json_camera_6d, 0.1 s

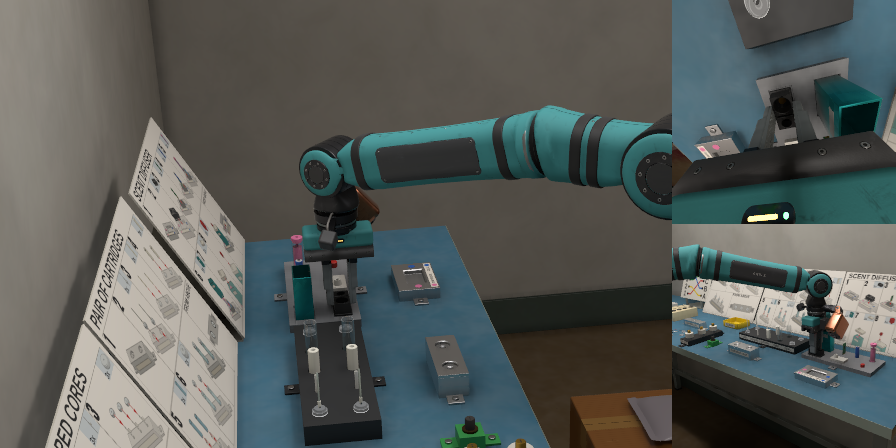R 9 117 1836, 6 93 36, -100 8 -5, 25. Camera 818, -6 -93 -37
{"arm": {"position": [0.009, 0.117, 1.836], "rotation": [0.077, 0.356, -0.931, -0.995, 0.084, -0.050], "gripper": 0.025}}

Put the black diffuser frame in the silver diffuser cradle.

{"arm": {"position": [0.013, 0.105, 1.835], "rotation": [0.077, 0.357, -0.931, -0.995, 0.084, -0.050], "gripper": 0.022}}
